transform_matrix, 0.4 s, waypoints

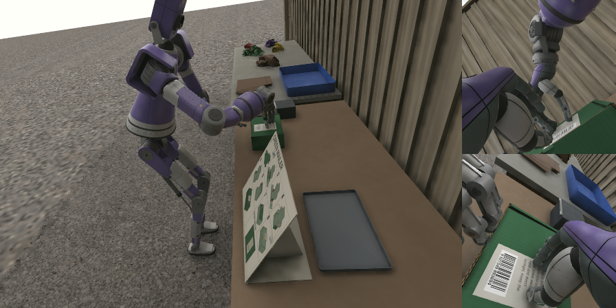R 500 -22 877, 1 1 -100, 18 98 1, 32, tips 13 23 124, 21 70 126, 4 70 125, -13 70 122. L 394 -24 901, 84 2 -55, -55 6 -84, 30, tips 15 -25 124, 21 -70 125, 4 -70 125, -12 -69 122. Base. Camera 453 -1324 1532, -11 84 -53, 99 4 -13
right matrix: -0.983 0.181 0.007 0.500 0.181 0.983 0.009 -0.022 -0.006 0.010 -1.000 0.877; gripper: 0.032; thumb: 0.013 0.023 0.124; index: 0.021 0.070 0.126; middle: 0.004 0.070 0.125; ring: -0.013 0.070 0.122
left matrix: -0.011 -0.547 0.837 0.394 -0.998 0.056 0.023 -0.024 -0.060 -0.835 -0.546 0.901; gripper: 0.030; thumb: 0.015 -0.025 0.124; index: 0.021 -0.070 0.125; middle: 0.004 -0.070 0.125; ring: -0.012 -0.069 0.122
base: 0.000 0.000 0.000

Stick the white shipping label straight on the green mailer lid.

right matrix: -0.984 0.179 0.005 0.466 0.179 0.984 0.006 -0.024 -0.004 0.007 -1.000 0.871; gripper: 0.037; thumb: 0.016 0.020 0.125; index: 0.022 0.071 0.126; middle: 0.004 0.072 0.126; ring: -0.013 0.070 0.121
left matrix: -0.070 -0.631 0.773 0.365 -0.997 0.074 -0.029 0.042 -0.039 -0.772 -0.634 0.926; gripper: 0.084; thumb: 0.015 0.005 0.125; index: 0.021 -0.098 0.125; middle: 0.004 -0.098 0.125; ring: -0.012 -0.097 0.122
base: 0.000 0.000 0.001
